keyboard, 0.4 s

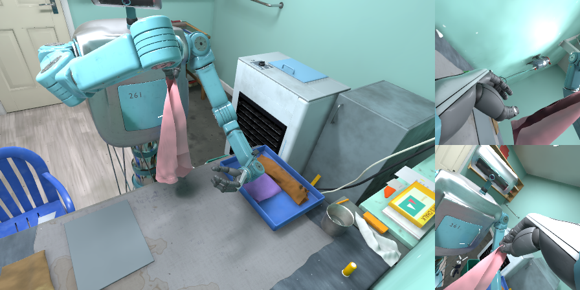R -92 266 591, -2 90 44, 11 -44 89, 0, tips 14 41 125, 21 49 125, 3 45 124. L 51 602 574, -90 -42 -9, -10 0 99, 29, tips 15 -25 124, 21 -69 126, 4 -68 125. Base. Camera 814, 6 64 77, 100 -9 0

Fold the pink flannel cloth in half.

R> d2 r3 w2 e1 L> a1 r1 q1 j1 x10 thumb 0 -6 0 index 0 6 0 middle 0 5 0
